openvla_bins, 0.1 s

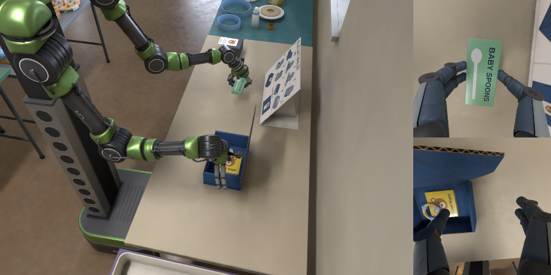R 74 134 1302, 20 69 69, -23 72 -65, 120, tips 0 -69 146, 12 68 147, -12 68 147. L 176 -285 1781, 6 43 90, 95 25 -18, 49, tips 0 33 145, 12 -33 146, -12 -33 146. Base. Camera 1243, -1 -66 -75

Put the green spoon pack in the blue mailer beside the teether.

128 128 128 128 128 128 241 128 128 128 128 128 128 128 128 128 128 127 126 128 128 128 70 128 128 128 128 128 128 128 128 128 128 128 128
